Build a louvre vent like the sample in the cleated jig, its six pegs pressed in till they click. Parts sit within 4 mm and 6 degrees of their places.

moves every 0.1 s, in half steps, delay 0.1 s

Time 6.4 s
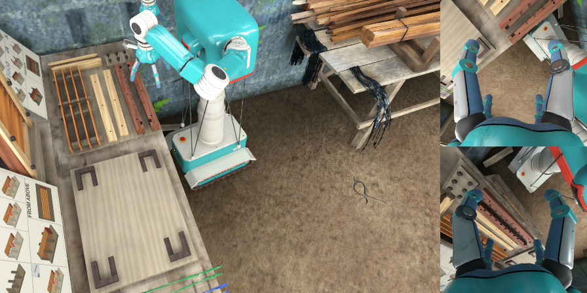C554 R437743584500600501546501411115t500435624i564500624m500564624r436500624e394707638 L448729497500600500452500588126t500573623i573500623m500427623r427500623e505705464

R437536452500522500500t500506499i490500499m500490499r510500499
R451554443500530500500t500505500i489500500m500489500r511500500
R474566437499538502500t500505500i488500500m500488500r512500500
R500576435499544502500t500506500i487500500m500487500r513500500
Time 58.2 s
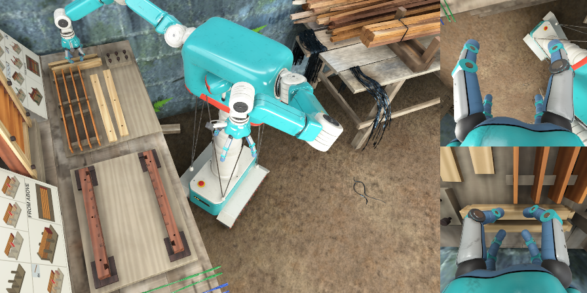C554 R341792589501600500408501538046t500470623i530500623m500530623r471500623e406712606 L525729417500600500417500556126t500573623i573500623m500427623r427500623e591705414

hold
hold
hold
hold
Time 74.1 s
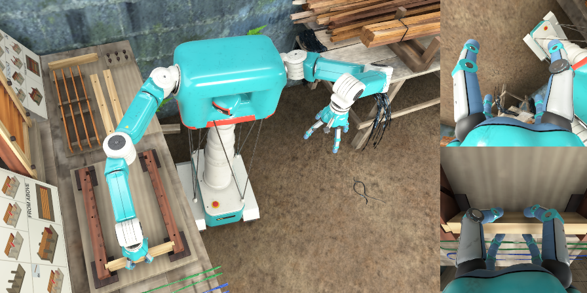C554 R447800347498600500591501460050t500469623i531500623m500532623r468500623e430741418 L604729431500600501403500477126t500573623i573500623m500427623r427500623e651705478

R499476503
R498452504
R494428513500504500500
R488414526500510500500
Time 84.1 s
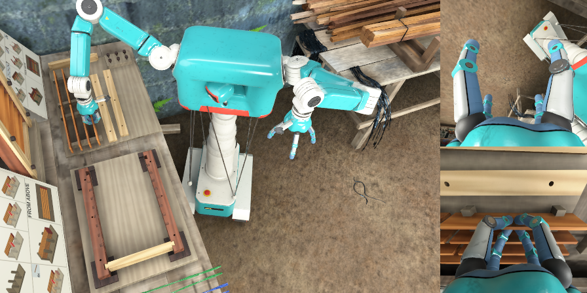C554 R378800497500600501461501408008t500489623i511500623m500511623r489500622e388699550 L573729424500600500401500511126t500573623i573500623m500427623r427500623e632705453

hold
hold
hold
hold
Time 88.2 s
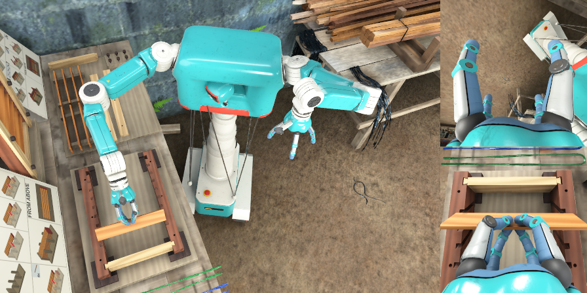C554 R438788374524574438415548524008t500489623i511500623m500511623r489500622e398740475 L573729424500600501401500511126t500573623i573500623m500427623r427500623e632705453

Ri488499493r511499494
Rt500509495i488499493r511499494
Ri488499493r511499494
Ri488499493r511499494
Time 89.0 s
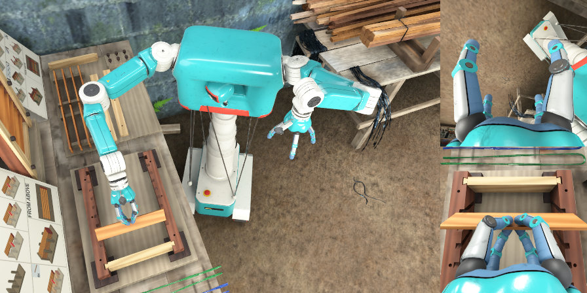C554 R438788375524575438415548524008t500489622i511500623m500511623r489500622e398740475 L573729424500600501401500511126t500573623i573500623m500427623r427500623e632705453

R500496503i488499493r511499494
Ri488499494r511499494
Ri488499494r511499494
Ri488499494r511499494
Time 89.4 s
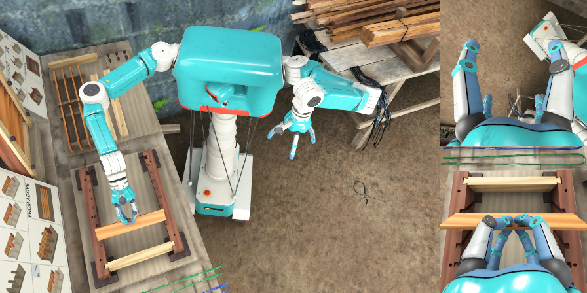C554 R438788375524575438415548524008t500489622i511500623m500511623r489500622e398740475 L573729424500600501401500511126t500573623i573500623m500427623r427500623e632705453

R500498503498498499500i488498493r511498494
R502500501498498496500i488498493r511498494
R502504501497498495500i488498493r511498494
R503504500i488498493r511498494
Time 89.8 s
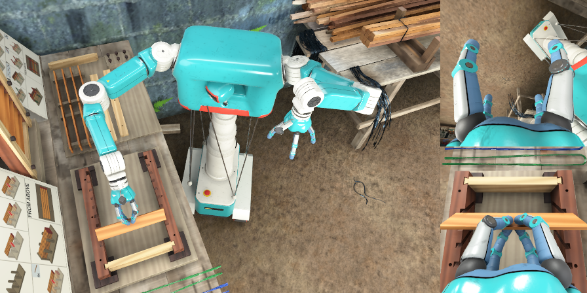C554 R438788375526574438416549523008t500489622i511500623m500511623r489500622e398741475 L573729424500600501401500511126t500573623i573500623m500427623r427500623e632705453

R504502498i488498493r511498494
R504502495i488498493r511498494
R502504494i488498493r511498494
R502506494i488498493r511498494
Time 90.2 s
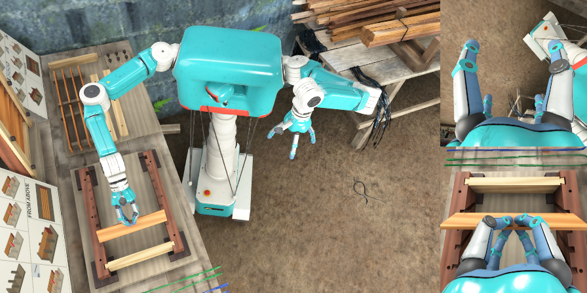C554 R439790374527573437416550522008t500489622i511500623m500511623r489500622e398742475 L573729424500600501401500511126t500573623i573500623m500427623r427500623e632705453

R503504497i488498493r511498494
R501504498i488498493r511498494
R501504498i488498493r511498494
R501504498i488498493r511498494
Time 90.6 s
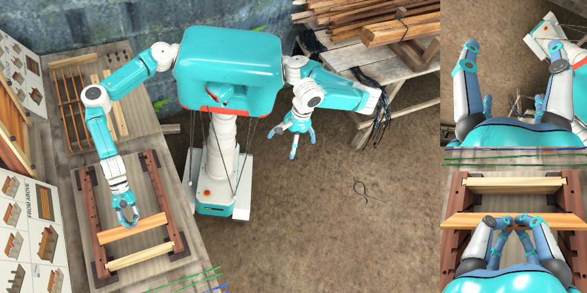C554 R439792373527573437416550522008t500489622i511500623m500511623r489500622e399743474 L573729424500600501401500511126t500573623i573500623m500427623r427500623e632705453

R501504498i488498494r511498494
R501504498i488498494r511498494
R503504497i488498493r511498494
R502504494i488498493r511498494
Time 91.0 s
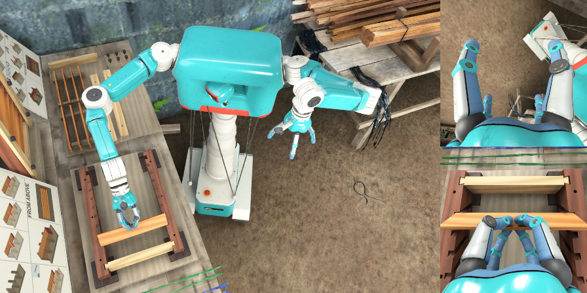C554 R440793372527573437416550522008t500489622i511500623m500511623r489500622e400744473 L573729424500600501401500511126t500573623i573500623m500427623r427500623e632705453

R503504493i488498493r511498494
R505504494i488498493r511498494
R502504494i488498493r511498494
R502504494i488498493r511498494
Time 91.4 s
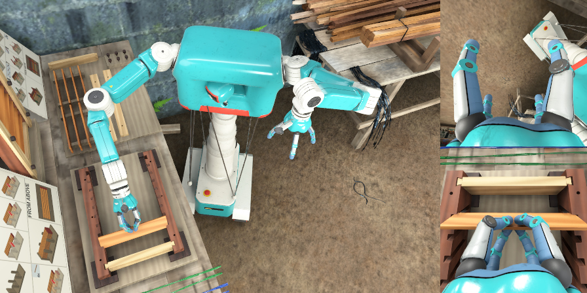C554 R440795370527573437416550522008t500489622i511500623m500511623r489500622e402746472 L573729424500600501401500511126t500573623i573500623m500427623r427500623e632705453

R505504494i488498494r511498494
R505504494i488498494r511498494
R502504494i488498494r511498494
R502504494i488498493r511498494
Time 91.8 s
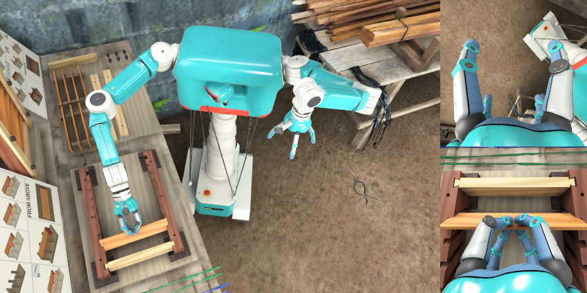C554 R441797369527573437416550522008t500489622i511500623m500511623r489500622e404747470 L573729424500600501401500511126t500573623i573500623m500427623r427500623e632705453

R504506495i488498493r511498494
R504506495i488498493r511498494
R502504494i488498493r511498494
R502504494i488498493r511498494
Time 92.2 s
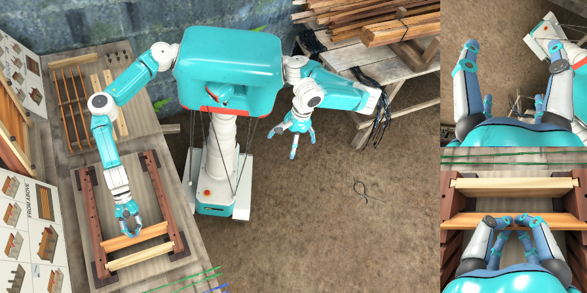C554 R441798367527573437416550522008t500489622i511500623m500511623r489500622e406748469 L573729424500600501401500511126t500573623i573500623m500427623r427500623e632705453

R502504494i488498493r511498494
R502504494i488498493r511498494
R504504495i488498493r511498494
R503502497i488498494r511498494
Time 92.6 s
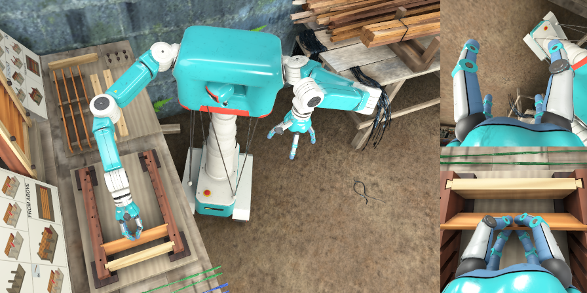C554 R442800365527573437416550522008t500489622i511500623m500511623r489500622e408749468 L573729424500600501401500511126t500573623i573500623m500427623r427500623e632705453

R501500498i488498494r511498494
R500498500i488498494r511498494
Ri488498493r511498494
Ri488498493r511498494
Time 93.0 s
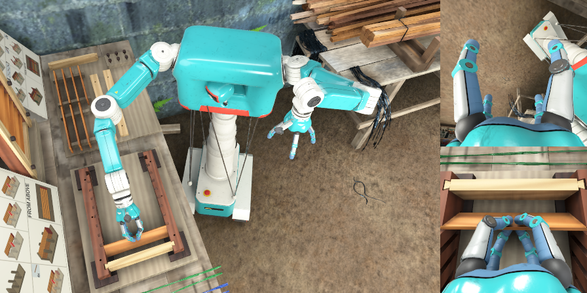C554 R442801365527573437416550522008t500489622i511500623m500511623r489500622e409750467 L573729424500600500401500511126t500573623i573500623m500427623r427500623e632705453

Ri488498493r511498494
Rt500504498i494499497m500494497r506499498
Rt500499500i500500501m500499500r501500500
Rt500498500i501500500m500501500r499500500
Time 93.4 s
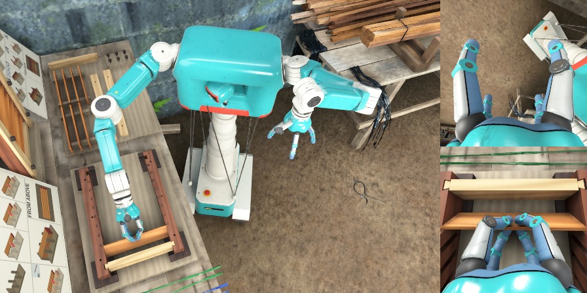C554 R442801365527573437416550522008t500489622i511500623m500511623r489500623e409750467 L573729424500600501401500511126t500573623i573500623m500427623r427500623e632705453

Rt500497500i503500500m500503500r497500500
Rt500497499i504500499m500504499r496500499
Rt500492500i509500500m500509500r492500500
Rt500491500i510500500m500509500r491500500
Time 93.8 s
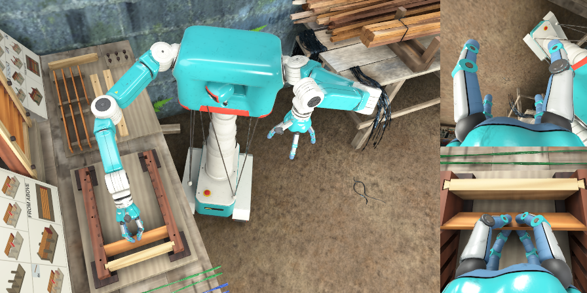C554 R442801365527573437416550522015t500486623i514500623m500514623r486500623e409750467 L573729424500600501401500511126t500573623i573500623m500427623r427500623e632705453

Ri507500500r493500500
hold
Rr499500500
R498488509
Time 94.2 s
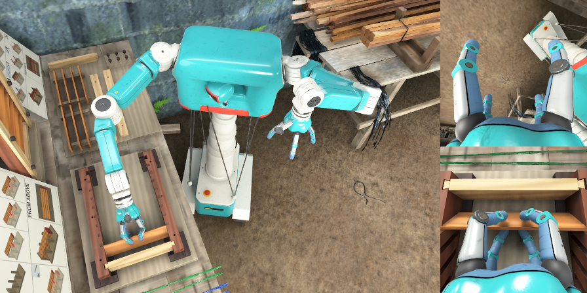C554 R442801364527573437416550522032t500477623i522500623m500522623r478500623e409750467 L573729424500600501401500511126t500573623i573500623m500427623r427500623e632705453

R492472522
R483450540
R477426556502498501500e443452541
R466426573503490503500e437448552
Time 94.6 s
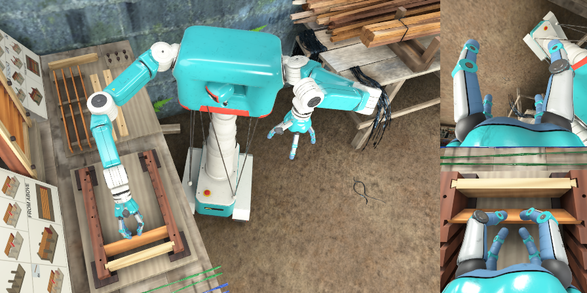C554 R441796369527573437416550522032t500477623i523500623m500523623r478500623e403747471 L573729424500600501401500511126t500573623i573500623m500427623r427500623e632705453

R455448587509478505500
R445472597514468509500
R440486603515460510500
R440496606515458510500
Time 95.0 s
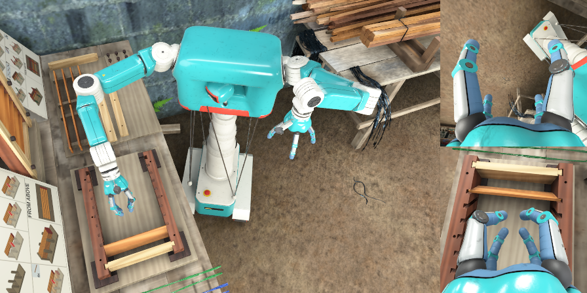C554 R431785386532577445412546513032t500477623i523500623m500523623r478500623e390738484 L573729424500600501401500511126t500573623i573500623m500427623r427500623e632705453

R441498604514458511500
R440498603514458514500
R440498603514458514500
R442498603511458514500
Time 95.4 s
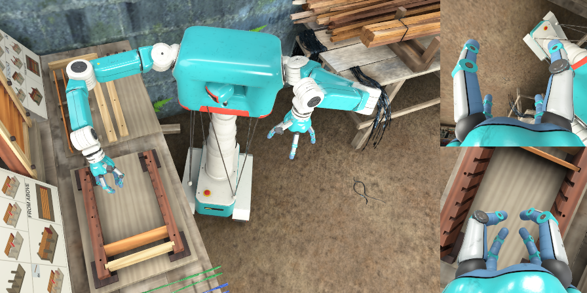C554 R418785409538585464408537490032t500477623i523500623m500523623r478500623e382734499 L573729424500600501401500511126t500573623i573500623m500427623r427500623e632705453

R440498603510458516500e483468559
R440500603509458518500e488460560
R441500604509458518500
R442498603508460519500
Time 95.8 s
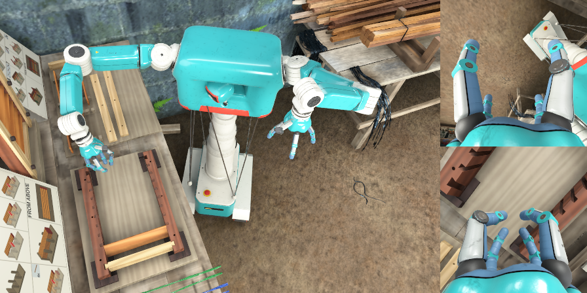C554 R405785431536592482411528465032t500477623i523500623m500523623r478500623e378726512 L573729424500600501401500511126t500573623i573500623m500427623r427500623e632705453

R440498603505460519500
R441498604505458519500
R441498604504458521500
R442498603502460520500
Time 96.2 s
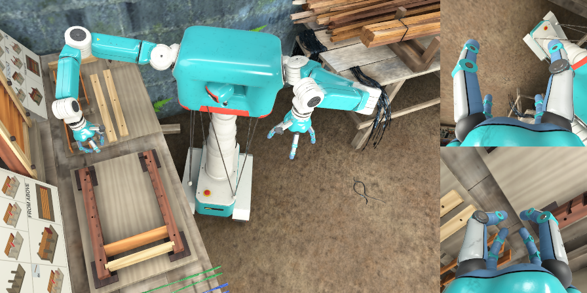C554 R393785454526597495422518440032t500477623i523500623m500523623r478500623e378717527 L573729424500600501401500511126t500573623i573500623m500427623r427500623e632705453

R441500604499460520500
R441500601498460519500
R440498603498460519500
R446500595496462517500
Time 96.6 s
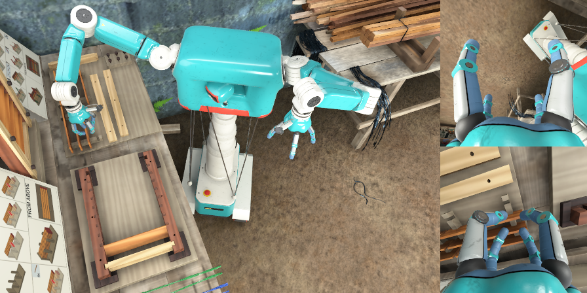C554 R380786476512599501441508419032t500477623i523500623m500523623r478500623e384704541 L573729424500600501401500511126t500573623i573500623m500427623r427500623e632705453

R454506582496468515500
R469514557497478510500
R484522529498488506500
R495518509500496503500
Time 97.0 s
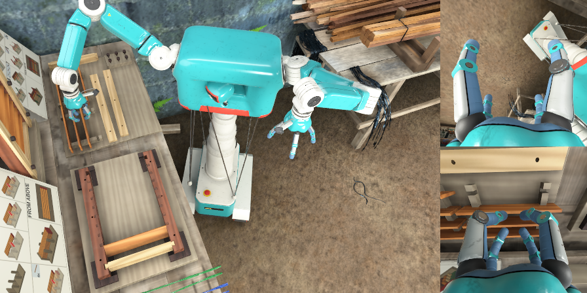C554 R370787493502600499461500408032t500477623i523500623m500523623r478500623e391695550 L573729425500600500401500511126t500573623i573500623m500427623r427500623e632705453

R500510500
R500500500
hold
hold
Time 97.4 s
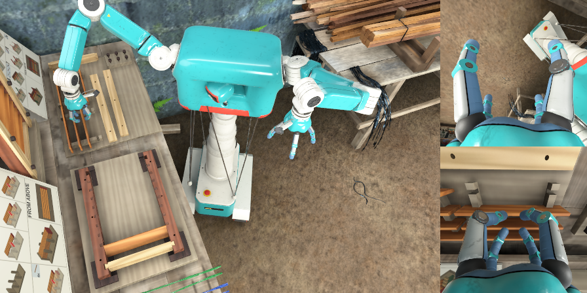C554 R369790494501600499463500407032t500477623i523500623m500523623r478500623e390695550 L573729424500600501401500511126t500573623i573500623m500427623r427500623e632705453

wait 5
R500500500
hold
hold
hold
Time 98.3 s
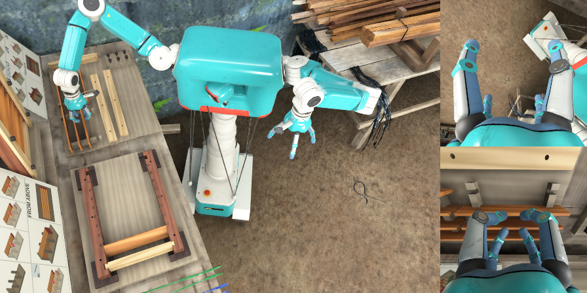C554 R369790493501600499463500407032t500477623i523500623m500523623r478500623e390696550 L573729424500600500401500511126t500573623i573500623m500427623r427500623e632705453

R500510500503500500500
R500526500503502500500
R499536502
R499536502
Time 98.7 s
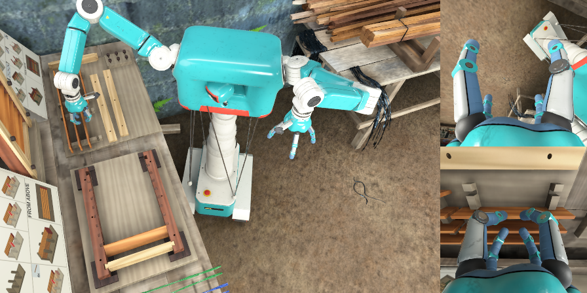C554 R369794493501600501462501408032t500477623i523500623m500523623r478500623e389697548 L573729424500600500401500511126t500573623i573500623m500427623r427500623e632705453

R500530500
R502522501
R500510503
R500502503
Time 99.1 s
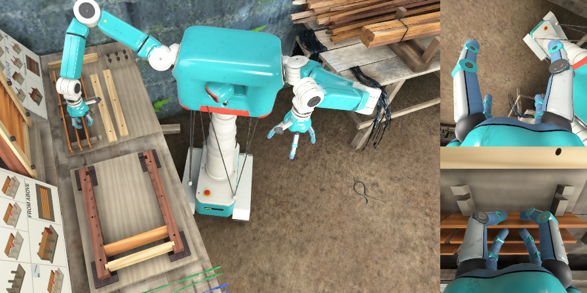C554 R369800493501600501462501408032t500477623i523500623m500523623r478500623e387700546 L573729424500600500401500511126t500573623i573500623m500427623r427500623e632705453

hold
R500498500
Rt500503500i497500500m500496500r503500500
Ri496500500m500495500r504500500
Rt500504500i496500500m500495500
Rt500504500i496500500m500495500r504500500
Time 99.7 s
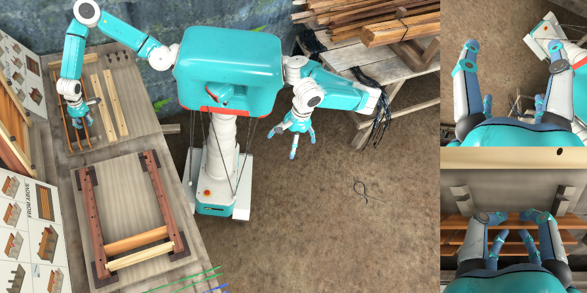C554 R369801494501600501462501408028t500479623i521500623m500520623r479500623e387700545 L573729424500600500401500511126t500573623i573500623m500427623r427500623e632705453

Ri496500500m500495500r504500500
Rt500504500i496500500m500495500r504500500
Rt500504501i495500500m500495500r504500500
Ri495500500m500495499r504500500
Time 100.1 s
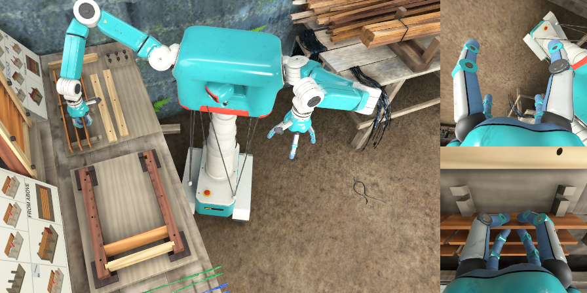C554 R369801494501600501462501408018t500483623i517500623m500515623r484500623e387700545 L573729424500600500401500511126t500573623i573500623m500427623r427500623e632705453

Rt500504500i495500500m500494500r504500500
Rt500505500i497500500m500499500r504500500
Rt500501499i500500499r505500500
Rt500502499i495500498m500495498r503500499
Rt500506496i490500495m500489494r507500495
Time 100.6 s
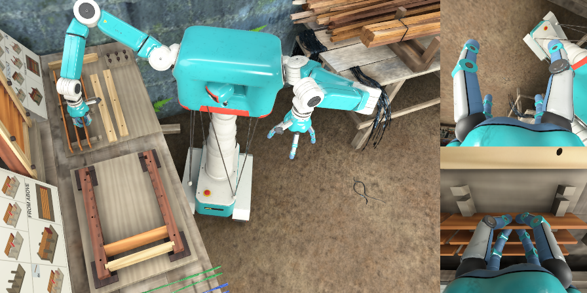C554 R369801494501600501462501408012t500487624i514500624m500512624r488500624e387700545 L573729424500600500401500511126t500573623i573500623m500427623r427500623e632705453

Rt500510495i485500493m500485492r512500493
Ri486500493m500485492r512500493
hold
hold
R500474500
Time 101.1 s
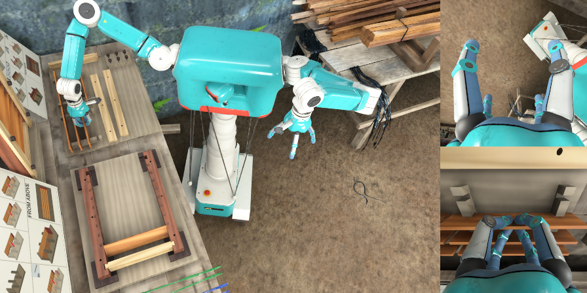C554 R369801494501600501462501408008t500488623i511500623m500510623r489500622e387700545 L573729424500600500401500511126t500573623i573500623m500427623r427500623e632705453

R500448500
R505420494501504498500e519480528
R515404481502508494500
R530426450503522490500
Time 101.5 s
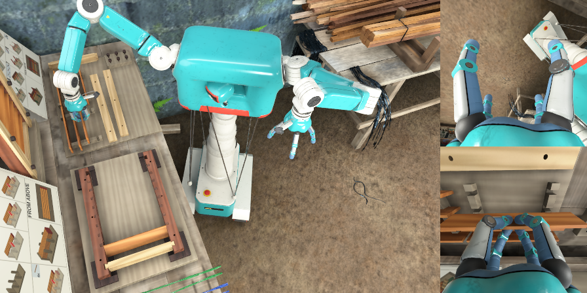C554 R370788492502600501460502408008t500489623i512500623m500510623r489500622e389697549 L573729424500600500401500511126t500573623i573500623m500427623r427500623e632705453

R547460420505536484500
R558488403504542480500
R562498398502544478500
R561500400502544478500
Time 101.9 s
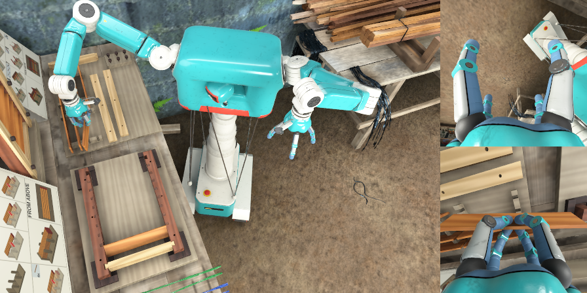C554 R380781475514599502438510422008t500489623i512500623m500510623r489500622e385702543 L573729424500600501401500511126t500573623i573500623m500427623r427500623e632705453

R561500400499544479500
R561502400496546479500
R562502401495546481500
R561502403495544481500
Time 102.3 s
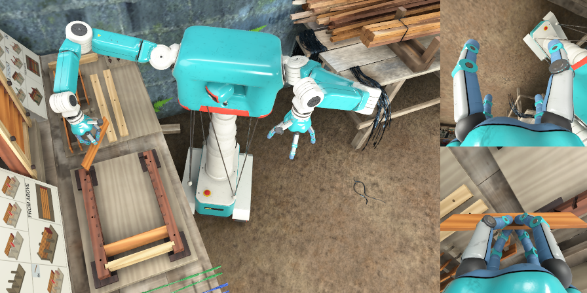C554 R394782453528596495419521446008t500489623i512500623m500510623r489500622e379715529 L573729424500600500401500511126t500573623i573500623m500427623r427500623e632705453

R561502400492544481500
R561502400490546481500
R561500403488546483500e507528444
R563500404485546483500
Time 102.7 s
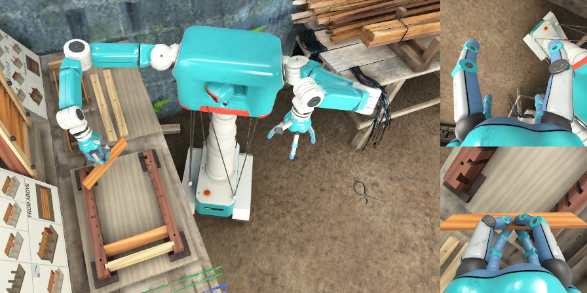C554 R407783431537590479409531473008t500489623i512500623m500510623r489500622e378726515 L573729424500600500401500511126t500573623i573500623m500427623r427500623e632705453

R564500402485544483500
R561502403484544485500
R561502403484546487500
R564502402483546489500
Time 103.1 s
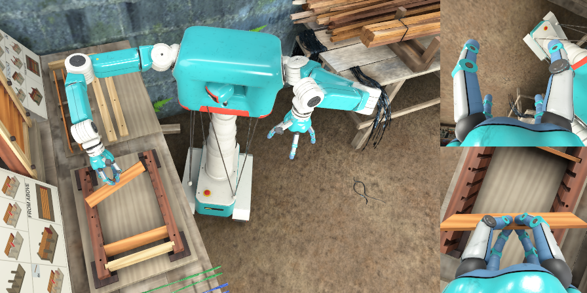C554 R420784409536583457408540500008t500489623i512500623m500510623r489500622e381732503 L573729424500600500401500511126t500573623i573500623m500427623r427500623e632705453

R561504405482544490500
R551508418484536492500
R540512435487526494500
R522516456494514498500
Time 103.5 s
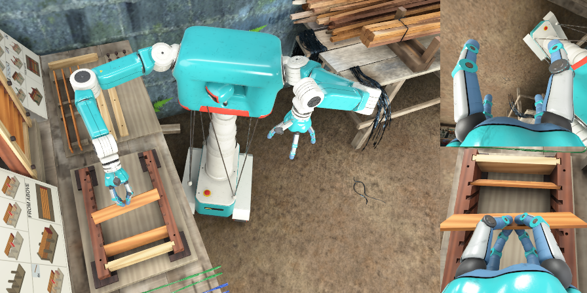C554 R433785389527575439415548521008t500489623i512500623m500510623r489500622e387738488 L573729424500600500401500511126t500573623i573500623m500427623r427500623e632705453

R510516475497506500500
R503510490
hold
hold
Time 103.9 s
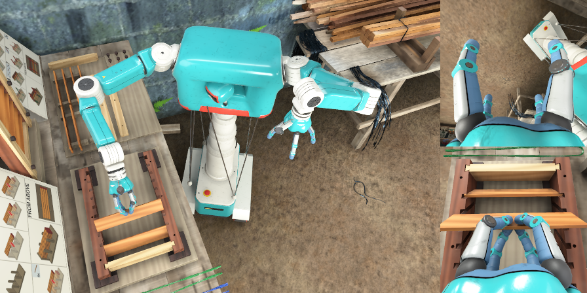C554 R435788384525573437416549524008t500489623i512500623m500510623r489500622e391742483 L573729424500600501401500511126t500573623i573500623m500427623r427500623e632705453

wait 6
R500496503
hold
hold
hold
R503500500496502499500
R506504499492504501500
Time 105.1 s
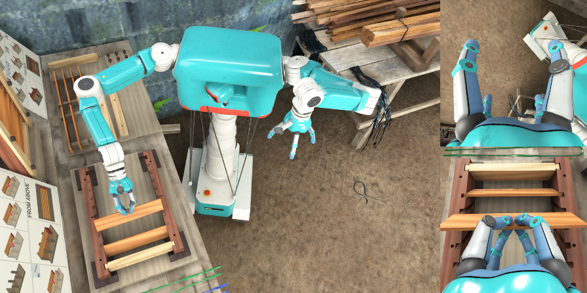C554 R435788384524573437416548524008t500489623i512500623m500510623r489500622e391742483 L573729424500600501401500511126t500573623i573500623m500427623r427500623e632705453

R505506497
R504504495497500500500
R502504494
R504506495
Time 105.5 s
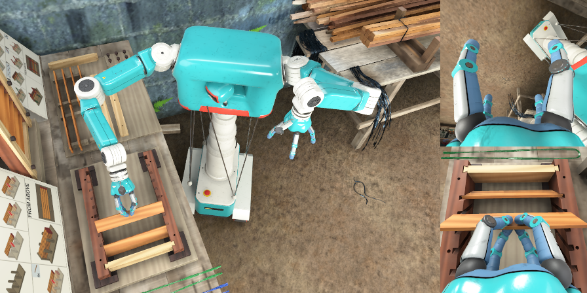C554 R436790383523571434416549523008t500489623i512500623m500510623r489500622e391743483 L573729424500600501401500511126t500573623i573500623m500427623r427500623e632705453

R503506497i487501493m501486493r511501494
R501504498i487501493m501486493r511501494
R500504500i487501493m501486493r511501494
R501504498i487501493m501486492r511501494
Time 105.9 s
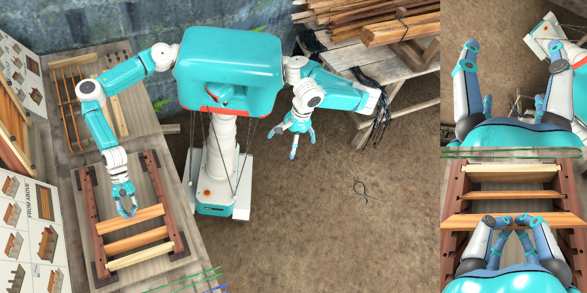C554 R436792382523571433416549523008t500489623i512500623m500510623r489500622e392744482 L573729424500600501401500511126t500573623i573500623m500427623r427500623e632705453

R503504497i487501493m501486492r511501494
R503502497i487501493m501486492r511501494
R504504495i487501493m501486492r511501494
R504504495i487501493m501486492r511501494
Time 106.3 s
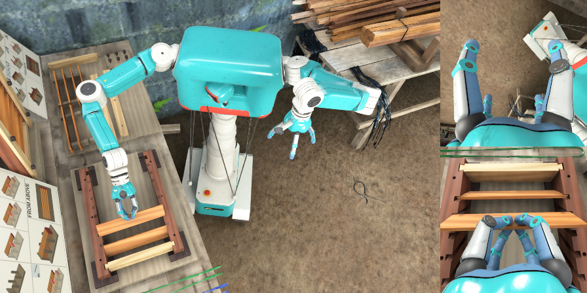C554 R436793381523571433416549523008t500489623i512500623m500510623r489500622e393745481 L573729424500600501401500511126t500573623i573500623m500427623r427500623e632705453

R502504494i487501493m501486492r511501494e506498492
R502504494i487501493m501486492r511501494
R503504493i487501493m501486492r511501494
R503506493i487501493m501486492r511501494
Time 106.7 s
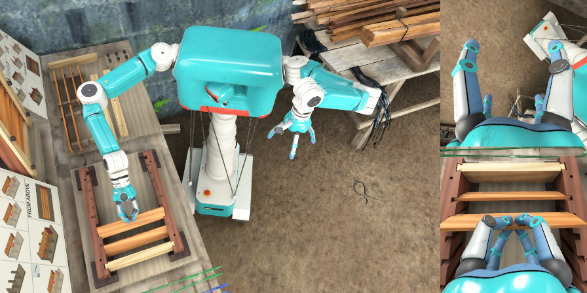C554 R437795379523571433416549523008t500489623i512500623m500510623r489500622e394745480 L573729424500600500401500511126t500573623i573500623m500427623r427500623e632705453

R505504494i487501493m502486492r511501494
R504504495i487501493m502486492r511501494
R502504494i487501493m502486492r511501494
R502504494i487501493m502486492r511501494
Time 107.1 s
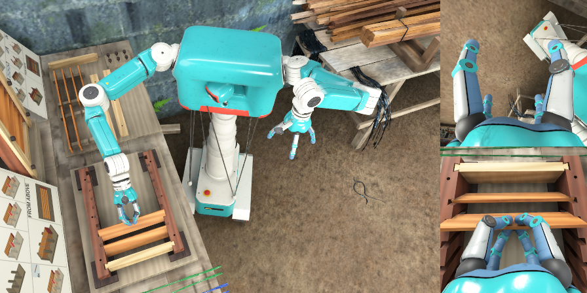C554 R438797378523571433416549523008t500489623i512500623m500510623r489500622e396747478 L573729424500600501401500511126t500573623i573500623m500427623r427500623e632705453

R504504495i487501493m502486492r511501494
R504504495i487501493m502486492r511501494
R502506494i487501493m502486492r511501494
R502506494i487501493m502486492r511501494
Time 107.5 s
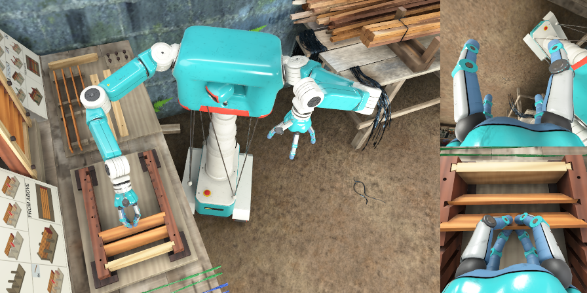C554 R438798376523571433416549523008t500489623i512500623m500510623r489500622e397748477 L573729424500600501401500511126t500573623i573500623m500427623r427500623e632705453

R502504494i487501493m502486492r511501494
R504504495i487501493m502486492r511501494
R504502495i487501493m502486492r511501494
R503502497i487501493m502486492r511501494
